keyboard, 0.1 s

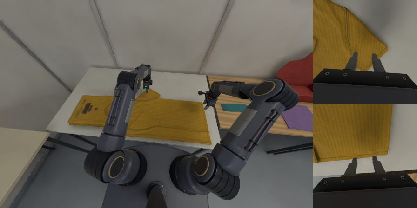R 394 711 458, 0 100 0, 10 0 100, 42. L -79 711 628, 0 100 0, 9 0 100, 40. Base. Head 6 56. Camera 795, 0 83 56, 100 0 0

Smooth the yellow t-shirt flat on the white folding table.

R> s1 L> r1 s1 B 2 0 0.0
